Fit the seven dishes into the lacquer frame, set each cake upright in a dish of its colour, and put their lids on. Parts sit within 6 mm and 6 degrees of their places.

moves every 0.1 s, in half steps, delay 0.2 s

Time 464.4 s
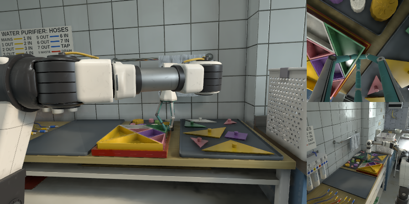C508 R514569484494600500599506487000t500493698i504505699m496505698e535502396

Rt500499499i501501499m499501499
Rt500498499i502501499m498501499
Rt500494500i507502500m494502500
Rt500495501m494502501
Ri505501500m495501501
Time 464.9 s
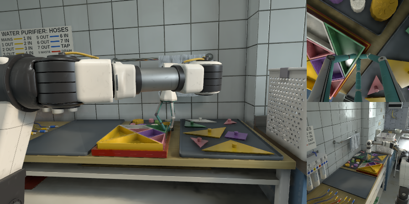C508 R513569483494600500599506487010t500487698i508507699m491507698e535502396

Ri502500500
R499492499
R497484497
R497470497
R496456499
R497450500
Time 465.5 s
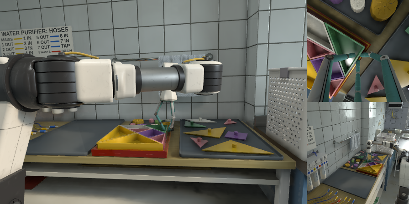C508 R514568483494600500599506487018t500484699i513508699m487508699e535501396

R499456499
R499468499
hold
hold
R497496497
